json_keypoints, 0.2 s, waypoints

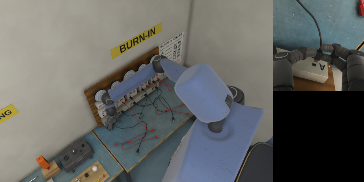R 800 -128 65, 18 -7 -98, -4 100 -8, 9, tips 0 -16 159, 15 14 158, -15 16 161. Base. Camera 8 395 1424, 47 -50 -73, -78 -61 -8
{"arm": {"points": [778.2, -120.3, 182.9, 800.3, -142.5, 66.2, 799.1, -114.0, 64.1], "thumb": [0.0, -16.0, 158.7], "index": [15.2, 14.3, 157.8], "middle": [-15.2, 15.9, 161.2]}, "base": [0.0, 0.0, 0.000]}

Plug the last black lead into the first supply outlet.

{"arm": {"points": [782.2, -121.8, 181.0, 804.9, -139.5, 64.1, 803.9, -119.6, 62.6], "thumb": [0.0, -5.0, 152.6], "index": [15.2, 10.3, 155.8], "middle": [-15.2, 3.9, 155.2]}, "base": [0.0, 0.1, 0.000]}
